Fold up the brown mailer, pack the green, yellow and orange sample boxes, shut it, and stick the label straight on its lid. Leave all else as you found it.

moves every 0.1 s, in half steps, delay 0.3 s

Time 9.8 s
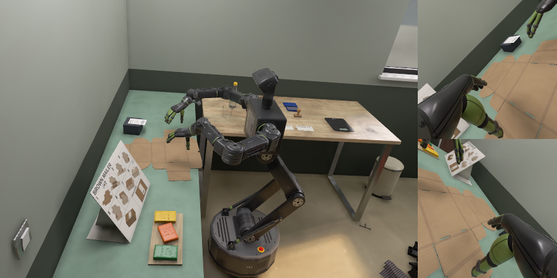C530 R464753741482597483428475435096t515488623i521606624m504606625r487607622l472604602e552719806 L478744650481598509591521465096t515512623i521394624m504394625r487393622l472396602e547701570

R496556504 L498586474
R500538502 L501556490500502500500
R502512500 L502516498
L502498500500500502500
hold
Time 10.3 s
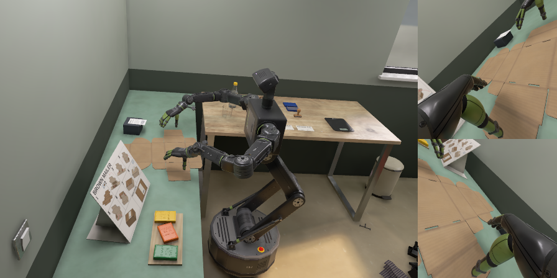C530 R456767746479596482427473438096t515488623i521606624m504606625r487607622l472604602e550725804 L476767635477596514584527452096t515512623i521394624m504394625r487393622l472396602e559712562

hold
hold
hold
L502496500
hold
hold
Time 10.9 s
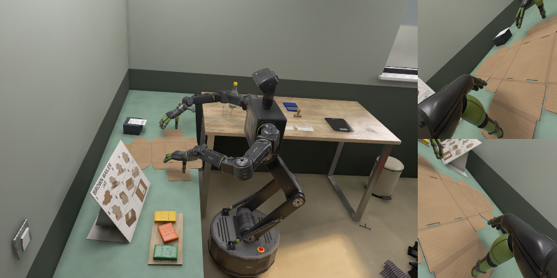C530 R456768746479596482427472438096t515488623i521606624m504606625r487607622l472604602e550725804 L476767635476596514583528452096t515512623i521394624m504394625r487393622l472396602e559712561

hold
R502518504500502500500 L500518502
R501536508e500506498 L497536506
R501538506 L500538504
R502524500 L502524500
R507512489 L501512488
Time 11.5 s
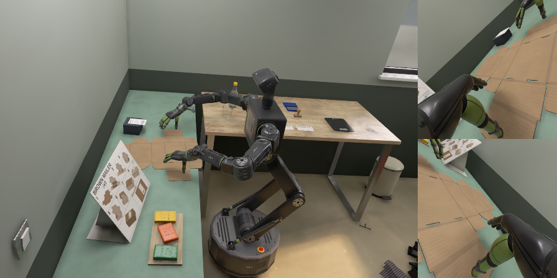C530 R456770747479596482426473438096t515488623i521606624m504606625r487607622l472604602e550725804 L476770635476596514583528452096t515512623i521394624m504394625r487393622l472396602e558714562

R512504477 L498502476
R516504459 L492504455
R519504445t504501501 L489504441
R523502438 L488502433t497501500e517474487
R523502438t506503502 L488502435t496501500e511468491
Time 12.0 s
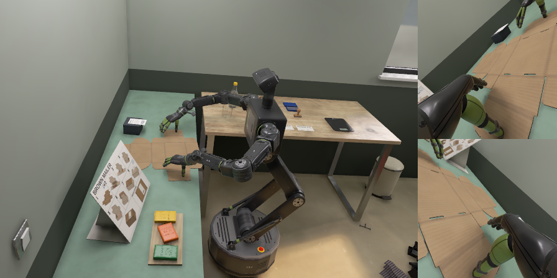C530 R457775745479596483426473438096t512486622i521606624m504606625r487607622l472604602e549726803 L475774633476596514583528452096t517512623i521394624m504394625r487393622l472396602e559715562

R518502451 L491502447t496501499e506476495
R515502467t505504502 L495498467t499500500e508488495
R509498485t505504502 L499492486500500500500
R505488494t504504502 L502486496
R502460498t503503501 L502458500t501500500
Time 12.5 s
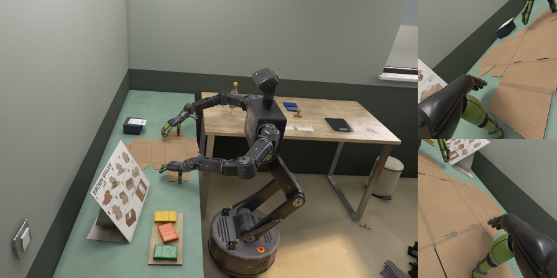C530 R461775731479596483426473438096t515486622i521606624m504606625r487607622l472604602e547728801 L472775618476596514583528452096t514513622i521394624m504394625r487393622l472396602e562709559

R502434500t499500500 L502434500
R504448500t497498499 L504448500
Rt497497499
hold
hold
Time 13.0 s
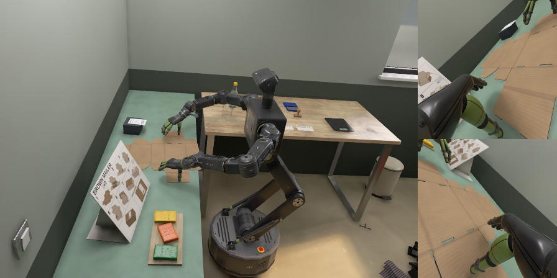C530 R462766729479596482426473438096t518490624i521606624m504606625r487607622l472604602e547725802 L471766617476596514583528452096t515512623i521394624m504394625r487393622l472396602e564705558

Rt499500500
hold
R502496502
hold
hold
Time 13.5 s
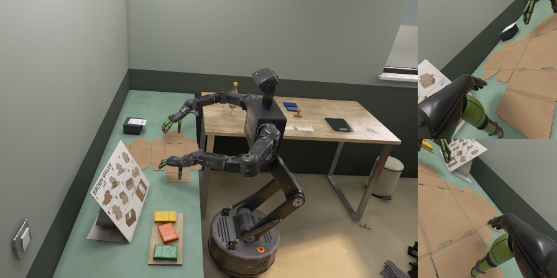C530 R462765729479596482426473438096t515488623i521606624m504606625r487607622l472604602e547725802 L472765617476596514583527452096t515512623i521394624m504394625r487393622l472396602e564705558

hold
R494508528 L505506531
R485518555 L511516561
R480522567 L514520573
R483522561 L514520567
R491528537 L509526541
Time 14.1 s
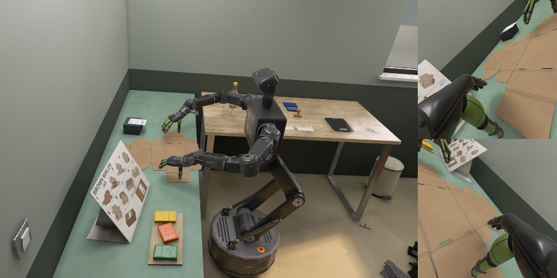C530 R460767733479596482426473438096t515488623i521606624m504606625r487607622l472604602e549724803 L472766621476596514583527452096t515512623i521394624m504394625r487393622l472396602e562706560

R497530512 L505532512
R502528498 L502530498
R502520496 L502522498
R504516500 L502512498
hold
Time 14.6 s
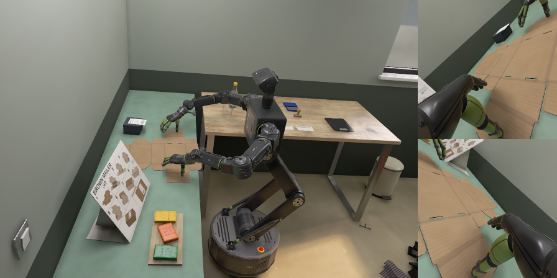C530 R457774744479596482426472438096t515488623i521606624m504606625r487607622l472604602e550726803 L474773633476596514583527452096t515512623i521394624m504394625r487393622l472396602e558712562

Rt502501500
hold
R504516498500500502500 L503512494
R507516485 L500512482
R513516469e498500500 L497512466e513492491
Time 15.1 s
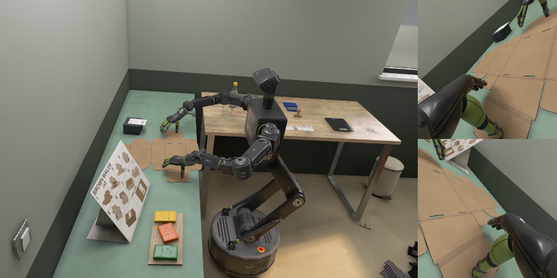C530 R457775744479596483426473438096t515487623i521606624m504606625r487607622l472604602e549727803 L474774633477596513583527452096t515513623i521394624m504394625r487393622l472396602e557713563

R518514449 L493512445t498500500e517482487
R522514436t508504502 L490512429t495501499
R519512441t508504502 L490510435t494500499
R516512457t508505502 L492510451
R510512477 L496508474t495499500
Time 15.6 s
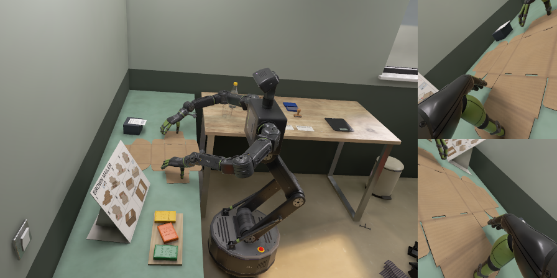C530 R459775737479597484426474438096t511486622i521606624m504606625r487607622l472604602e548727802 L473775626477596513584526452096t519512623i521394624m504394625r487393622l472396602e559708561

R507510491t506506502 L501506488t496498500
R504502496t506506502 L501498492t496497500
R504490496t507506502 L501486494t496497500
R505460494t507506502 L500456496t498498501
R504436498t501502500 L504436498t502501501
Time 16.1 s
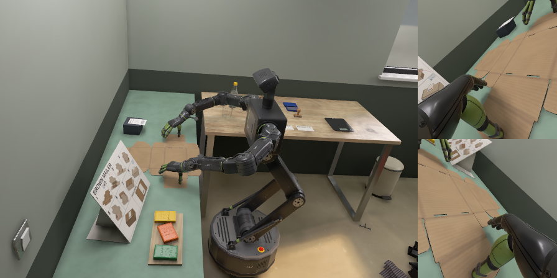C530 R461775730479597484426474438096t514486622i521606624m504606625r487607622l472604602e547727801 L472775618477596513584526452096t516512622i521394624m504394625r487393622l472396602e561705560

R504450502t496498500 L506450501e508476497
Rt495496499 L504480502
R502498500 Lt501501500
hold
hold
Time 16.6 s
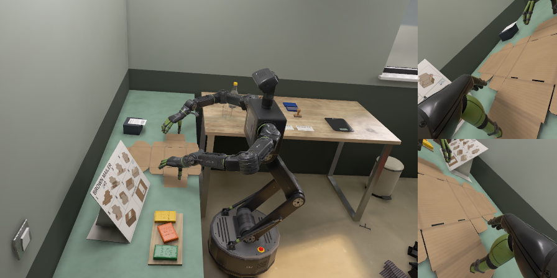C530 R462766729479596483426473438096t519491624i521606624m504606625r487607622l472604602e547724802 L472765617476596514583527452096t514512623i521394624m504394625r487393622l472396602e563701559

hold
hold
L504498500
hold
hold
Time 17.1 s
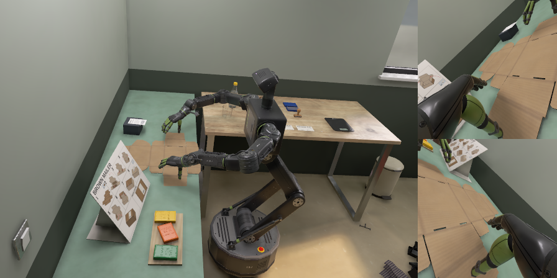C530 R462766729479596483426472438096t516488623i521606624m504606625r487607622l472604602e547724802 L472765617476596514583527452096t514512623i521394624m504394625r487393622l472396602e563701559

hold
hold
hold
hold
hold
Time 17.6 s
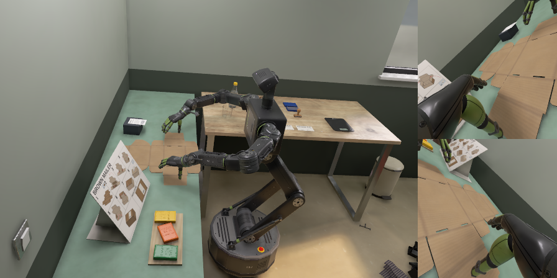C530 R462766730479596483426473438096t516488623i521606624m504606625r487607622l472604602e547724802 L472765617476596514583527452096t514512623i521394624m504394625r487393622l472396602e563701559

hold
hold
hold
hold
hold
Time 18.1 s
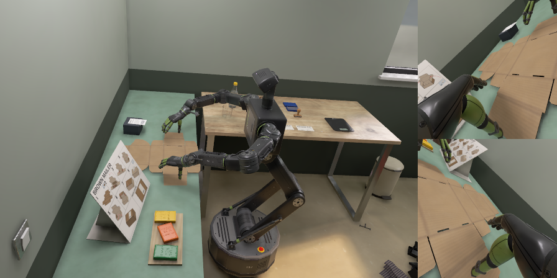C530 R462766729479596483426472438096t516488623i521606624m504606625r487607622l472604602e547724802 L472765617476596514583527452096t514512623i521394624m504394625r487393622l472396602e563701559

hold
hold
hold
hold
hold
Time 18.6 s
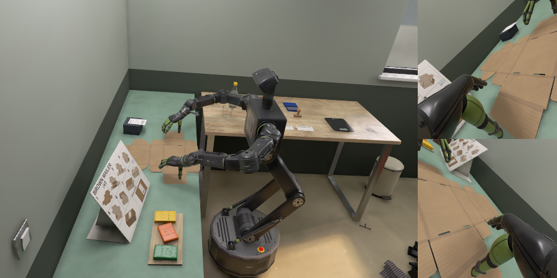C530 R462766729479596483426472438096t516488623i521606624m504606625r487607622l472604602e547724802 L472765617476596514583527452096t514512623i521394624m504394625r487393622l472396602e563701559

hold
hold
hold
hold
hold
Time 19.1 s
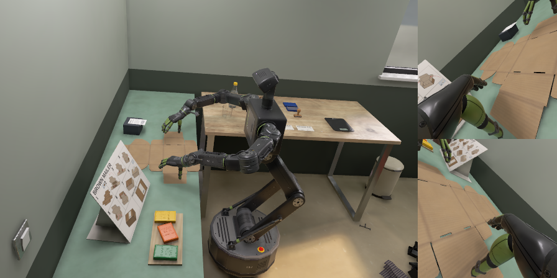C530 R462766729479596483426473438096t516488623i521606624m504606625r487607622l472604602e547724802 L472765617476596514583527452096t514512623i521394624m504394625r487393622l472396602e563701559

hold
hold
hold
hold
hold
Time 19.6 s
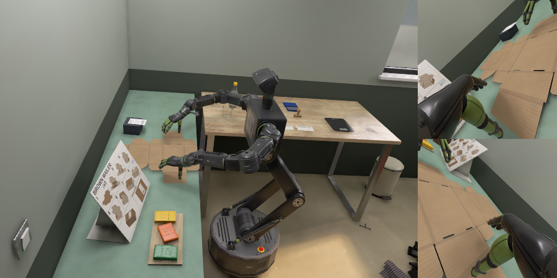C530 R462766729479596483426473438096t516488623i521606624m504606625r487607622l472604602e547724802 L472765617476596514583527452096t514512623i521394624m504394625r487393622l472396602e563701559

hold
hold
hold
hold
hold
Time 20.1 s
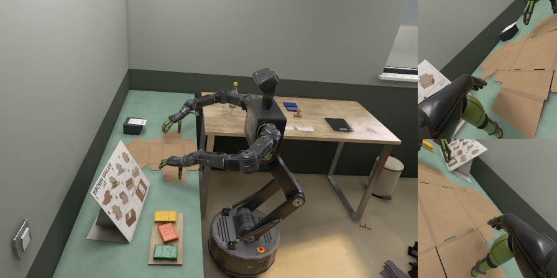C530 R462766729479596483426473438096t516488623i521606624m504606625r487607622l472604602e547724802 L472765617476596514583527452096t514512623i521394624m504394625r487393622l472396602e563701559

hold
hold
hold
hold
hold
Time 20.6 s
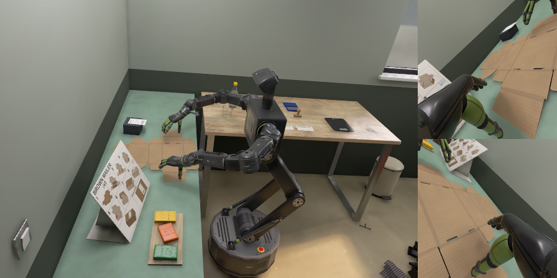C530 R462766729479596483426473438096t516488623i521606624m504606625r487607622l472604602e547724802 L472765617476596514583527452096t514512623i521394624m504394625r487393622l472396602e563701559

hold
hold
hold
hold
hold
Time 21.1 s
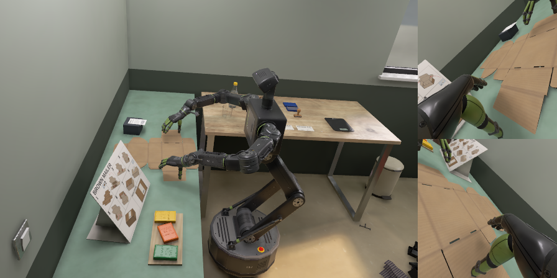C530 R462766729479596483426472438096t516488623i521606624m504606625r487607622l472604602e547724802 L472765617476596514583527452096t514512623i521394624m504394625r487393622l472396602e563701559

hold
hold
hold
hold
hold
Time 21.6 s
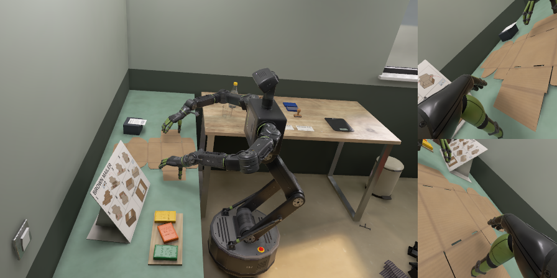C530 R462766729479596483426472438096t516488623i521606624m504606625r487607622l472604602e547724802 L472765617476596514583527452096t514512623i521394624m504394625r487393622l472396602e563701559

hold
hold
hold
hold
hold
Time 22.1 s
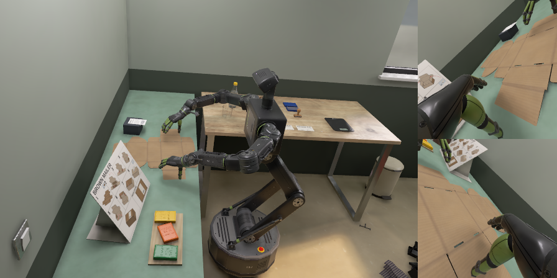C530 R462766729479596483426472438096t516488623i521606624m504606625r487607622l472604602e547724802 L472765617476596514583527452096t514512623i521394624m504394625r487393622l472396602e563701559

hold
hold
hold
hold
hold
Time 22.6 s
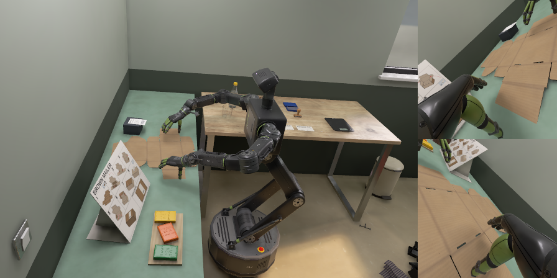C530 R462766729479596483426473438096t516488623i521606624m504606625r487607622l472604602e547724802 L472765617476596514583527452096t514512623i521394624m504394625r487393622l472396602e563701559

hold
hold
hold
hold
hold
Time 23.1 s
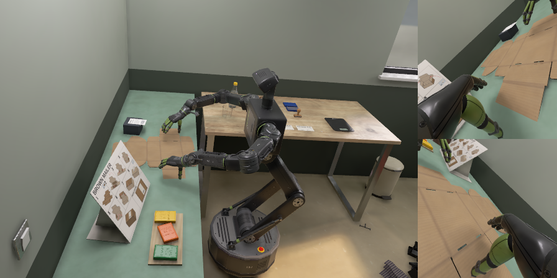C530 R462766729479596483426473438096t516488623i521606624m504606625r487607622l472604602e547724802 L472765617476596514583527452096t514512623i521394624m504394625r487393622l472396602e563701559

hold
hold
hold
hold
hold
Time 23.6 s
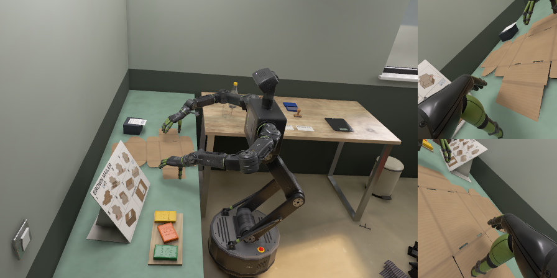C530 R462766729479596483426473438096t516488623i521606624m504606625r487607622l472604602e547724802 L472765617476596514583527452096t514512623i521394624m504394625r487393622l472396602e563701559

hold
hold
hold
hold
hold
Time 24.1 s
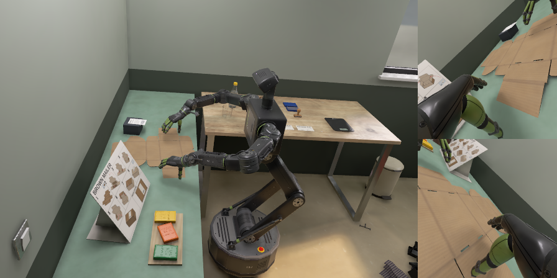C530 R462766729479596483426472438096t516488623i521606624m504606625r487607622l472604602e547724802 L472765617476596514583527452096t514512623i521394624m504394625r487393622l472396602e563701559

hold
hold
hold
hold
hold
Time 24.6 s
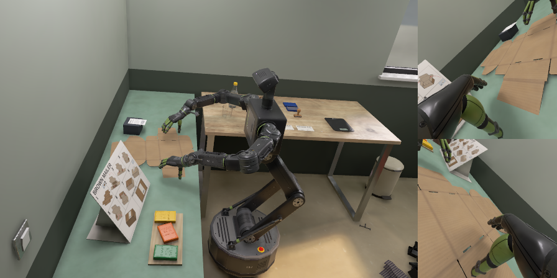C530 R462766729479596483426473438096t516488623i521606624m504606625r487607622l472604602e547724802 L472765617476596514583527452096t514512623i521394624m504394625r487393622l472396602e563701559

hold
hold
hold
hold
R498500480504490496500 L515500517502494502500
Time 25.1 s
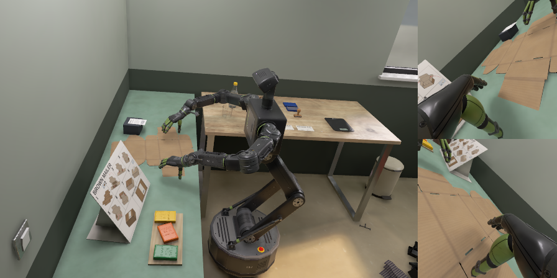C530 R462766729479596483426472438096t516488623i521606624m504606625r487607622l472604602e547724802 L472765617476596514583527452096t514512623i521394624m504394625r487393622l472396602e563701559

R495504461509480493500 L525502534501488506500
R494506451511476493500 L528502543503486508500
R494506449513474493500 L528500543503484510500
R495504447513474491500 L530498545503484510500
R497504448511474491500 L530498547503484510500
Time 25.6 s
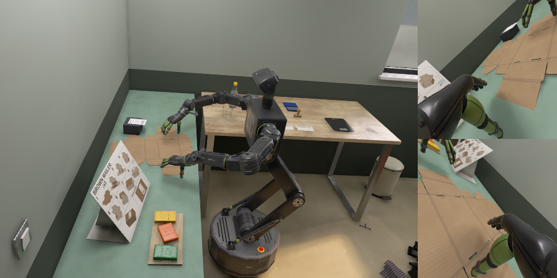C530 R461767724484597485432478431096t516488623i521606624m504606625r487607622l472604602e541725797 L475766622473595513585530457096t515512623i521394624m504394625r487393622l472396602e565706558

R497506448511472493500 L530500547503484510500
R497508448513472493500 L530502547503484510500
R495506447513474491500 L530502549503484508500
R494506449513474491500 L530500547503484508500
R497522464508480495500e472498451 L532502547501484508500
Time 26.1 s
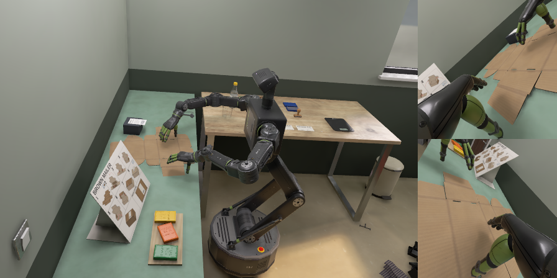C530 R460769710494600493451491413096t516488623i521606624m504606625r487607622l472604602e528726782 L482766634463592511587539471096t515512623i521394624m504394625r487393622l472396602e564717559

R501544484 L530502547501484508500
R502548500 L532502549503484510500
R504534502 L532500549503484510500
R504518502 L523500534501490506500
L509500515500496502500
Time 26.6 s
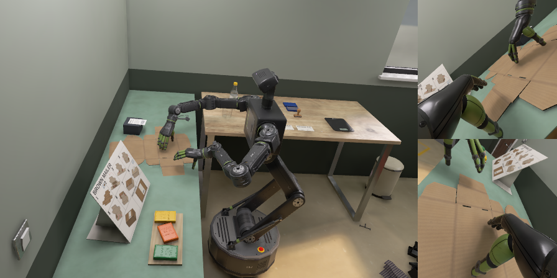C530 R459777701500600500466500406096t516488623i521606624m504606625r487607622l472604602e522728772 L490767647454588507587547486096t515512623i521394624m504394625r487393622l472396602e555728567

hold
R502512502t500501500
Rm500496502
R504512504
Rt500502501
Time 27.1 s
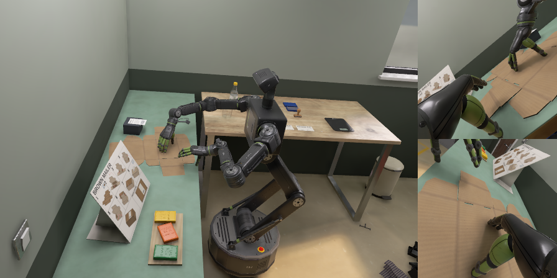C530 R459779701499600498465498406096t515486623i521606624m504609624r487607622l472604602e523729772 L493767652450586505586550492096t515512623i521394624m504394625r487393622l472396602e552733572

Rm500496501 L500500500
hold
Rt500502501m500497501
L500498500
hold
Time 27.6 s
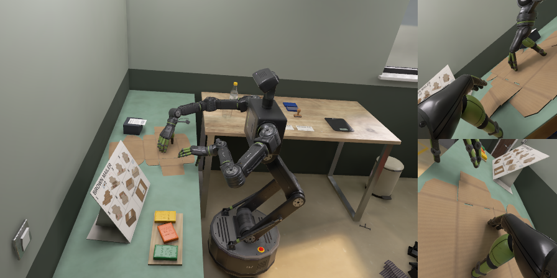C530 R458778701499600498465498406096t515487623i521606624m504608625r487607622l472604602e523729772 L493767652450586505586550492096t515512623i521394624m504394625r487393622l472396602e552733572

hold
Rt501502501 Li499500500m500505500r500501500
Li497500500m500529496r500518501l500505503
Li496500500m501554477r501548490l503533506
Li495500499m502554460r502563461l507560489
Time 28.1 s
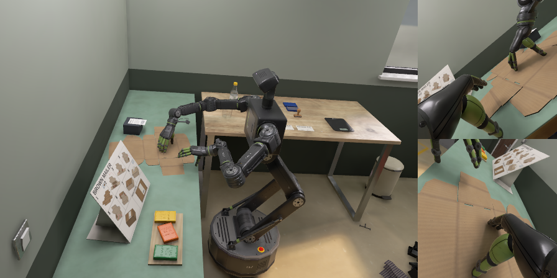C530 R458778701499600498465498406096t514487623i521606624m504608625r487607622l472604602e523729772 L493767652450586505586550492096t515512623i521394624m504394625r487393622l472396602e552732572

Rt501503501 Lm502533455r502546449l507559461
Lm501512470r502520458l502532454
Rt501503501 Lm500501488r501503482l501507468
Lm500501496l501499491
Lt500499500i500501500r500500495l501500495
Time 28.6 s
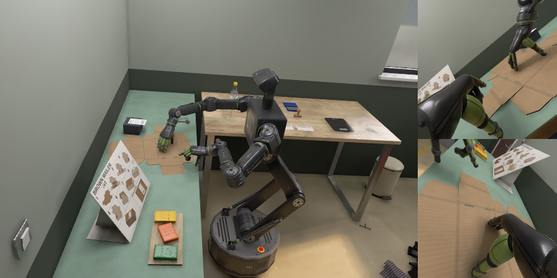C530 R458778701499600498465498406096t515487623i521606624m504609624r487607622l472604602e523729772 L493767652450586505586550492072t515513623i516397625m506454588r489457588l478454593e552732572

Rt502502501 L500504502500498496500t500488501i500511500
R504516504 L496512502499496492500t500486501
Rm500497501 L494516503499496490500t500486499
R506518505t501501500 L492516503499496490500t500489493i500508489e485494511
R506518503 L492518503499496488500t501487485i501512482
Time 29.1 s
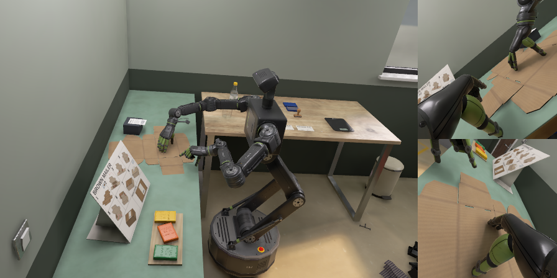C530 R458778701499600498465498406096t515488623i521606624m504608625r487607622l472604602e523729772 L493768652452587505587548493060t515506624i515406627m506457575r490460566l479461560e551733573

L492518505499496488500t501489485i501511484
L494518503499496488500t501488489i501509491
Rm500496502 L494516503499496490500t500497497i500502499m500500499
Rt500503501 L494512503501496492500t500491497i501508497m500500497r500499498l500499498
Lt500498499i500501500m500499500r500499500l500500501
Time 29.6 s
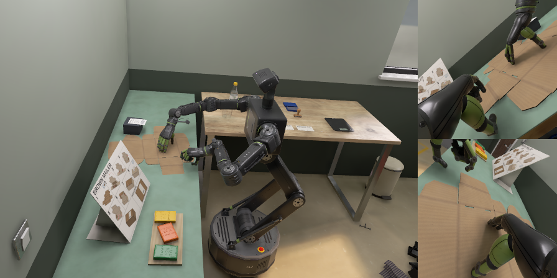C530 R458779701498600498465498406096t516487622i521606624m504609624r487607622l472604602e523729772 L491773653461592502592539496031t516486610i516422609m506457575r490460566l479461559e547733576

Lt500493497i501507498m500500499r500500499l500500499
Rt500503501 Lt500501500i500499501m500500502r500500501l500500501
Lt500498499i500504499m500500499r500500499l500500499
Rt500504501m500496501 L492504497t501502501i500497501m500500501r500500501l500500501
Rm500496501 L470520495498502500500
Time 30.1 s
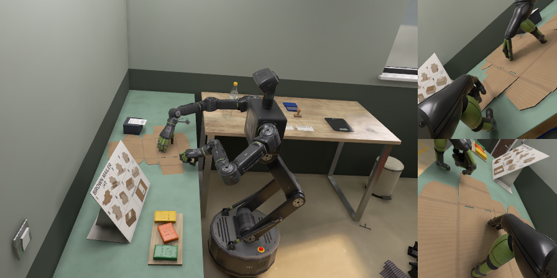C530 R458779701498600498465498406096t515487623i521606624m504609625r487607622l472604602e523729772 L490776654466594502594534498019t516477606i517430607m506456573r490460565l479461559e547733577

L458530496
Rm500496501 L468526499t500501500
Rm500497501 L478516498
Rt501504500 L480514496
Rt501503501 L474514494500500502500
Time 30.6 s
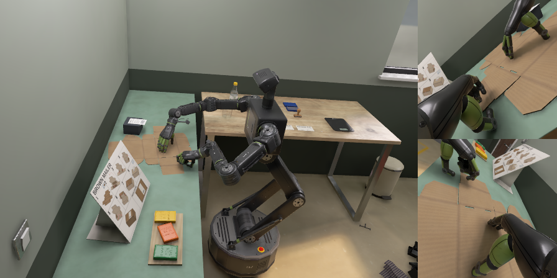C530 R458778701499600498465498406096t515489623i521606624m504608624r487607622l472604602e523729772 L484780653466594501594534497022t517479607i517427608m506456574r490460566l478461560e546734578

Rt502502500 L472514494e498498500
Rt502503501 L474512494e496496502
Rt502504501m500498502 L473510492t499497499
L471508491
Rt503503501m501497502 L468502493t498494498
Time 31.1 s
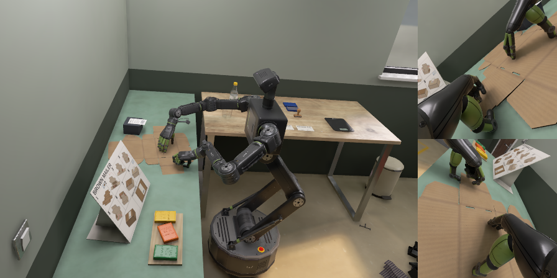C530 R459778701498600499465498406096t514490623i521606624m504608624r487607622l472604602e523729772 L480780653468595502594533496025t517482607i517427608m506456574r490460566l478461560e545732579

L470496493
Rt503502501m501496502 L472488494t498491497
Rt503502500 L474482496t498489497
Rt503502500m501496501 L474476498t498488496
Rm501496501 L476474500t498486494
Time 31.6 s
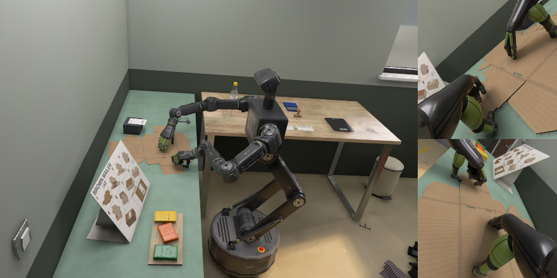C530 R459778701498600499465498406096t515490623i521606624m503608625r487607622l472604602e523729772 L479780653468595502595532496028t518485608i517427608m506456574r490460566l478461560e544732579

Lt498484492
L478478498
Rt501502501 Lt499497498
Lt500505503
Rt499503501m499498501 Lt501507504
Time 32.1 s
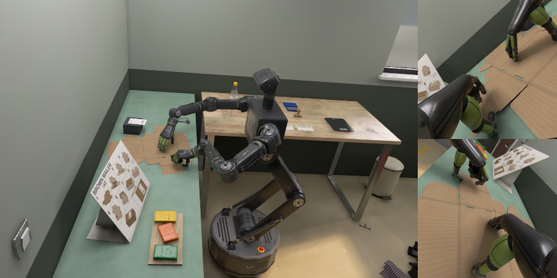C530 R458778701498600498465498406096t517490623i521606624m505607625r487607622l472604602e523729772 L475776653465594501594535497017t516475604i517427608m506456574r490460566l478461560e543731580

Rt499503500
Rt499503500m499498501 L502498500
Rt499502500 L504498500
Rm500498501
Rt499502501
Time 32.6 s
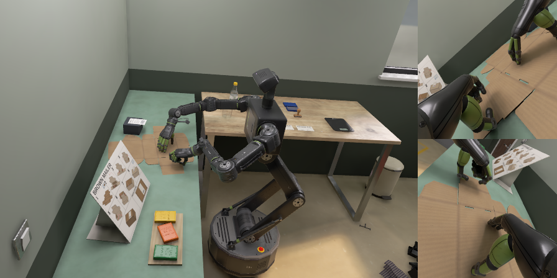C530 R458778701499600498465498406096t516489623i521606624m504607625r487607622l472604602e523729772 L475776653466594502594534497021t517478606i517427608m506456574r490460566l478461560e543731580

L500498500
Rt500501501
hold
Rt500501500
Rt500501500
